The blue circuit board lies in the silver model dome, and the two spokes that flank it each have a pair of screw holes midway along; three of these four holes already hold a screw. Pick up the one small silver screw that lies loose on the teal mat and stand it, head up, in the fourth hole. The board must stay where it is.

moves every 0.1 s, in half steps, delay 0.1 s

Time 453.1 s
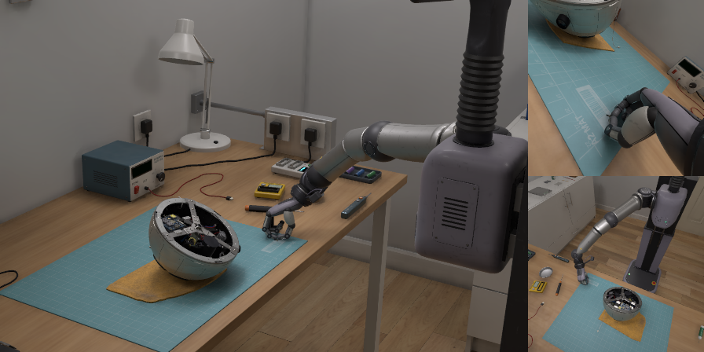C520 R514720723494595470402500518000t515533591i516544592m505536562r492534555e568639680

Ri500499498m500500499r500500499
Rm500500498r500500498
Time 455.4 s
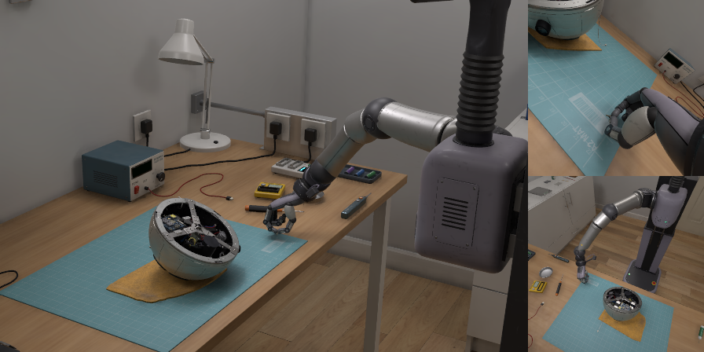C520 R514716723489595472407500537000t514533590i516544592m505536559r492534553e568626681

R503514497502524499500r500501499
R503508497
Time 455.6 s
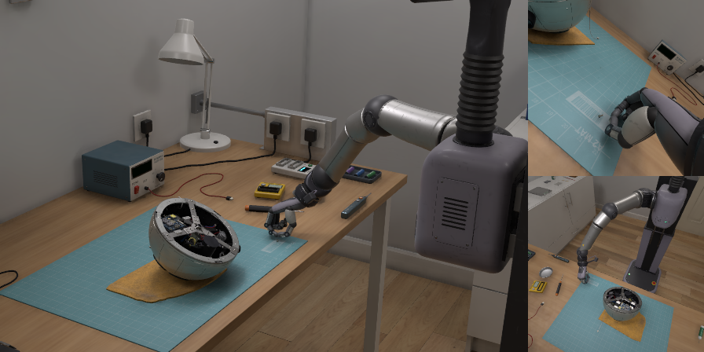C520 R514718723486595474412500547000t514533590i516544591m505536559r492534553e568624682

R501504497
hold
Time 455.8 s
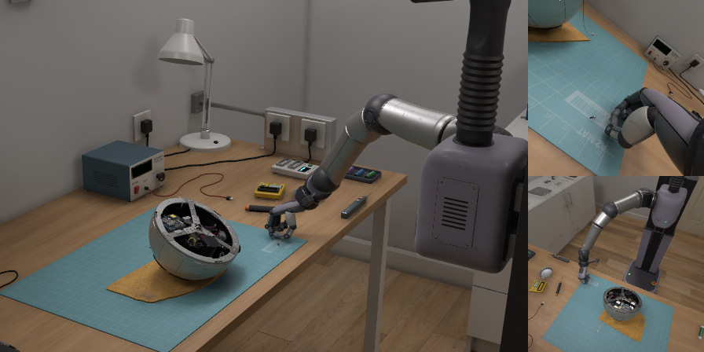C520 R514719723485596475414500551000t514533590i516544591m505536559r492534553e568624682

hold
hold
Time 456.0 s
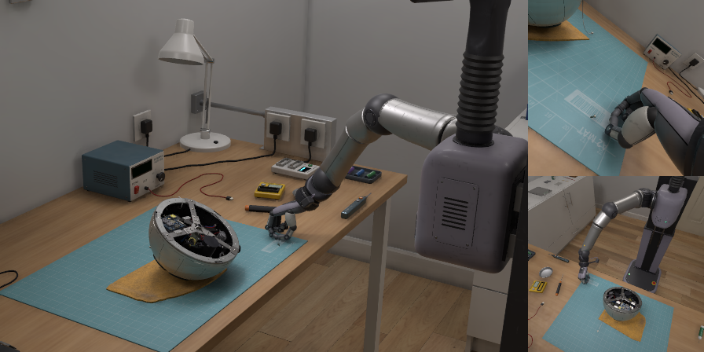C520 R514720723485596475414500552000t514533590i516544591m505536559r492535552e568624682

Rt501500500
Rt500498500i499503500m500500501r500499501
Rt500495501i499507500m500500502r500499503
Rt500494500i499508500
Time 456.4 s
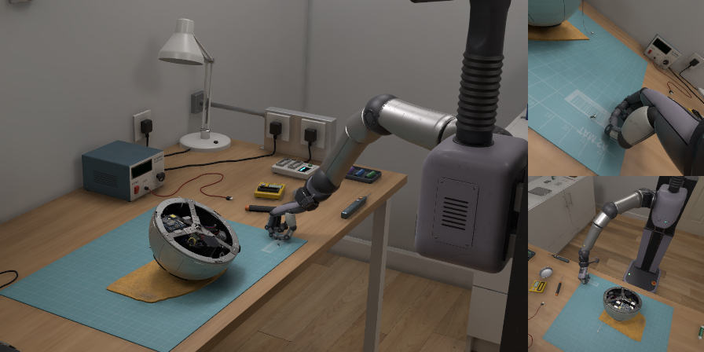C520 R514720723485596475414500551000t515532590i516545591m505536560r492534553e568624682

Rm500500502
Rt500497500
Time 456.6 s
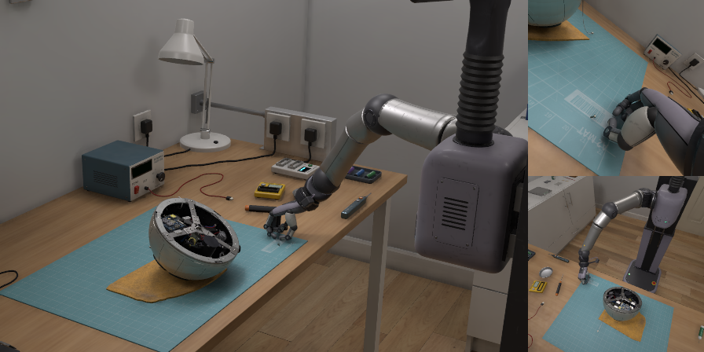C520 R514720723485596475414500551002t515529590i515550591m505536561r492534555e568624682

hold
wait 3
R502494488498488501500
